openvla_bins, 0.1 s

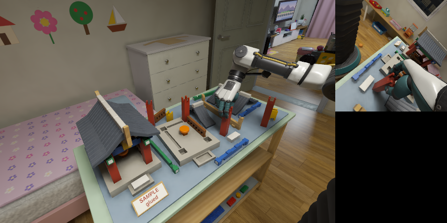R 256 7 706, 7 84 55, -72 42 -55, 22, tips 14 27 124, 24 63 126, 7 65 125, -10 40 63, -21 39 56. Base. Camera 545, -7 -83 -55

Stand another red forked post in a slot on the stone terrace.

128 125 127 128 128 128 21 128 128 128 128 128 128 128 128 128 128 128 128 128 128 128 128 128 128
